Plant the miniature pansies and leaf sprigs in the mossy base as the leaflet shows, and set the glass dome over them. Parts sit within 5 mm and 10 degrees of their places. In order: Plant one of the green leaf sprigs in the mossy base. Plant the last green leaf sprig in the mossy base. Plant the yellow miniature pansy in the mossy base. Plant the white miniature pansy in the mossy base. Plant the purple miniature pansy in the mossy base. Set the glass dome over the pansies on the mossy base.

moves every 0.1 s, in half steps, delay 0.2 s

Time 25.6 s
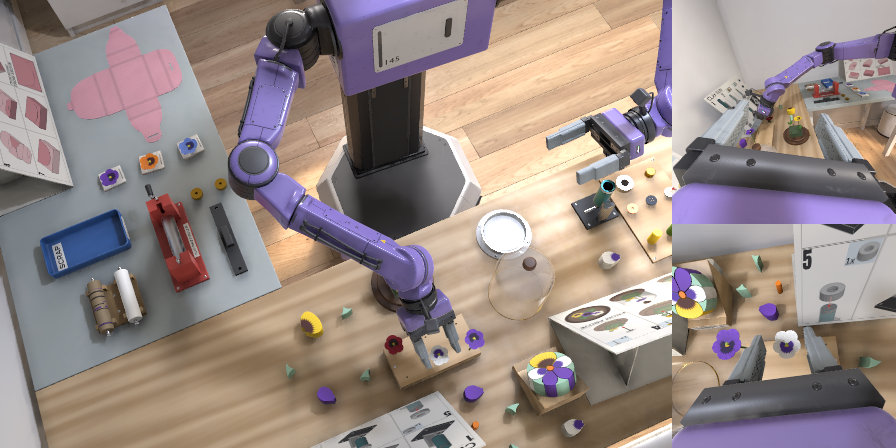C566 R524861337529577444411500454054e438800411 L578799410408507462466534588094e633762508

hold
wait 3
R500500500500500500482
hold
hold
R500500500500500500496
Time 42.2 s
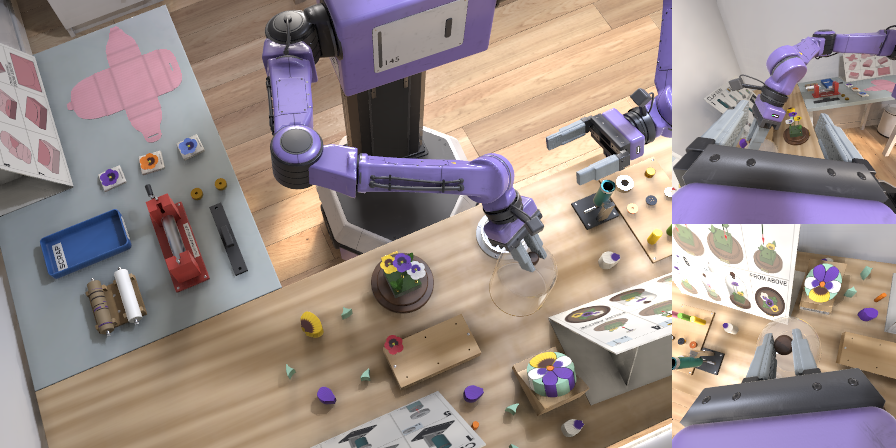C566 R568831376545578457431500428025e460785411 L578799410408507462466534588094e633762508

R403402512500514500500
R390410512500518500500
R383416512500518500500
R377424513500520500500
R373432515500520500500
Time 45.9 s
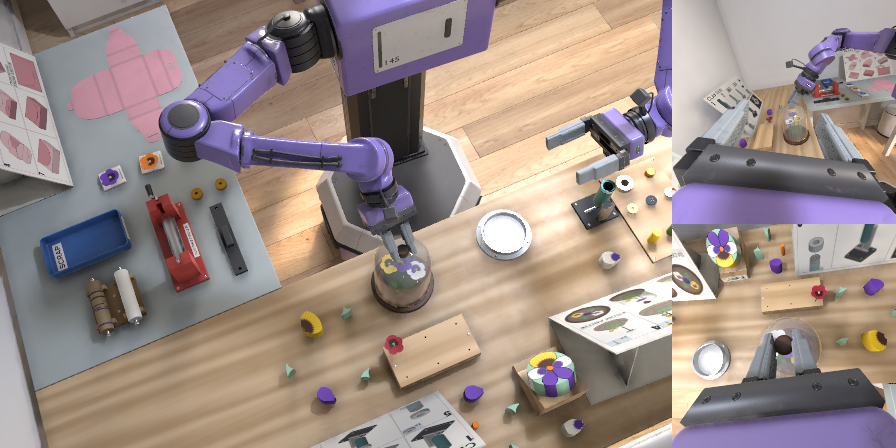C566 R507838382529578445411500454040e409788427 L578799410408507462466534588094e633762508

hold
R495490506
R489470519
R482442536
R474418553
R472410556
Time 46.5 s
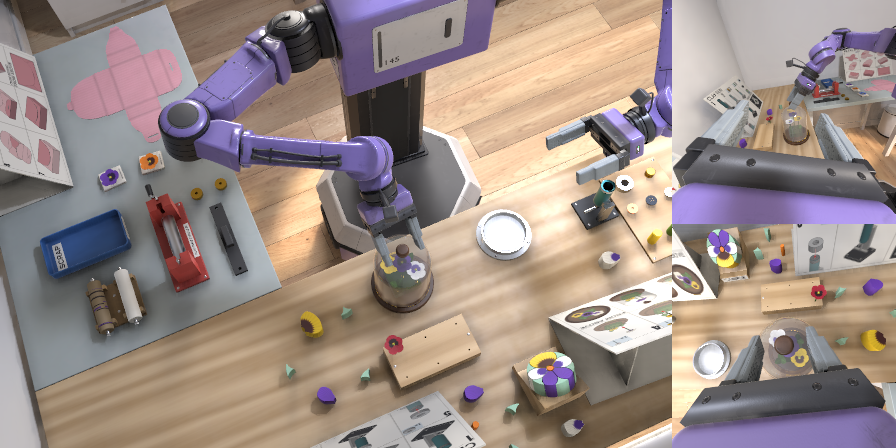C566 R507836383529578445411500454060e407787428 L578800410408507462466534588094e633762508

R474420553
R480442538
hold
hold
hold
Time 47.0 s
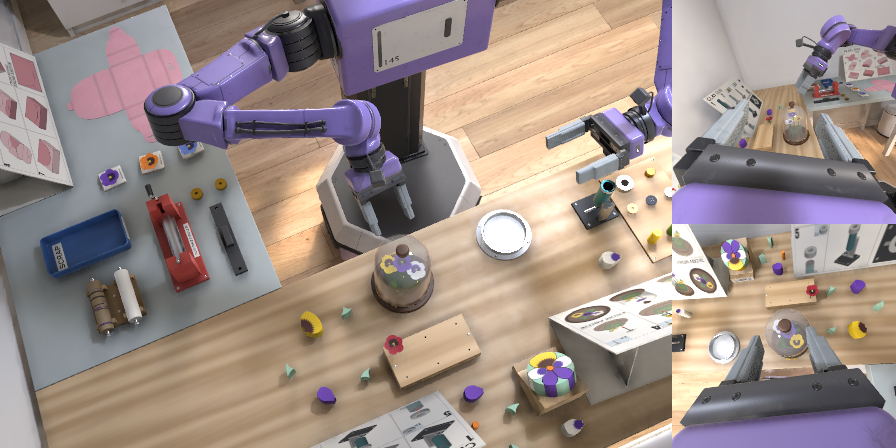C566 R502821393529578444411500454060e402784434 L578799410408507462466534588094e633762508

hold
hold
hold
hold
hold
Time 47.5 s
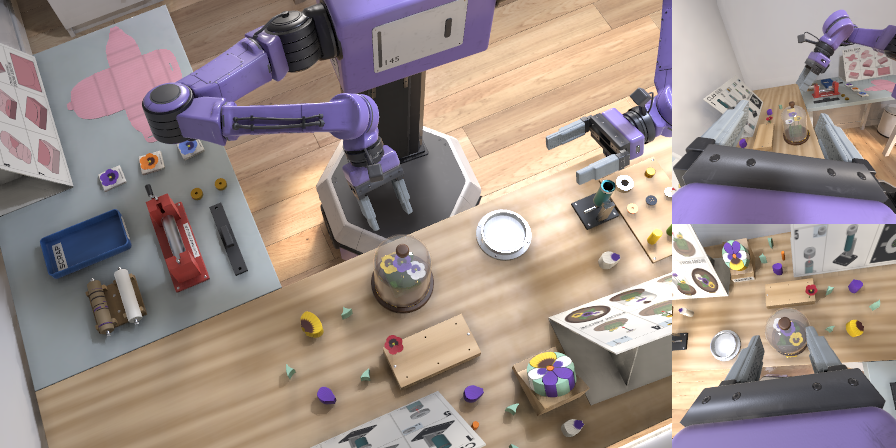C566 R501820393529578445411500454060e402784434 L578799410408507462466534588094e633762508

hold
hold
hold
hold
hold
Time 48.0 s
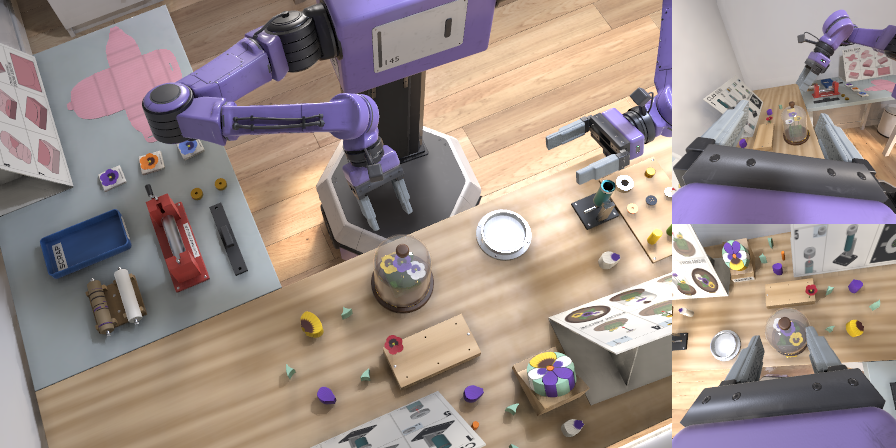C566 R501820393529578445411500454060e402784434 L578799410408507462466534588094e633762508

done
